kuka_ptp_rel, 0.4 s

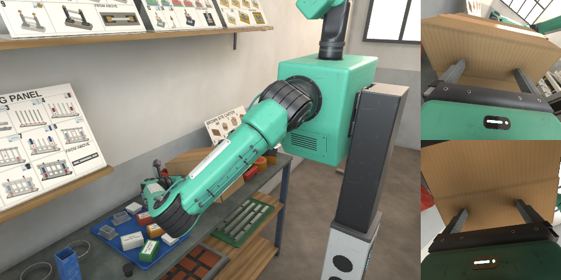R joints 28 30 -48 79 125 -64 -75, 536 -48 982, -13 98 -16, -94 -7 35, 110. L joints 27 48 -55 86 144 -56 -86, 516 165 982, 2 -99 -16, -93 -8 35, 110. Torso joints 836. Base. Camera -259 976 1619, 58 -72 -39, -78 -63 1

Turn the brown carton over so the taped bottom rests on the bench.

R: PTP_REL {A1 0.76, A2 1.43, A3 -2.26, A4 0.21, A5 7.47, A6 0.50, A7 18.20}
L: PTP_REL {A1 -3.05, A2 -2.22, A3 5.62, A4 -0.47, A5 -0.33, A6 -4.00, A7 22.80}
L: GRIP(110.0)
SET_torso({t1 -0.8})
